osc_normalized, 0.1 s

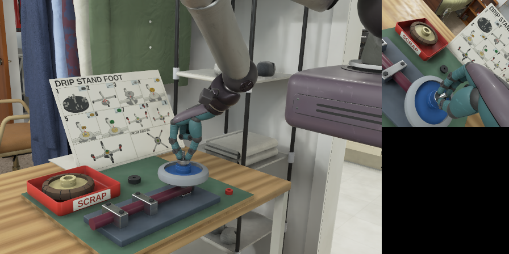R 472 59 134, 4 2 -100, 95 31 5, 5, tips 14 36 124, 23 56 125, 6 57 125, -10 40 66, -21 39 60. Camera -183 664 447, 70 -66 -26, -68 -73 3

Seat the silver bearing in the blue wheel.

[0.000, 0.002, -0.010, -0.011, 0.003, -0.184, 0.76, 0.002, -0.007, 0.001, 0.000, 0.000, 0.000, 0.006, 0.002, 0.000, 0.000, 0.000, 0.000, 0.000, 0.000, 0.000]
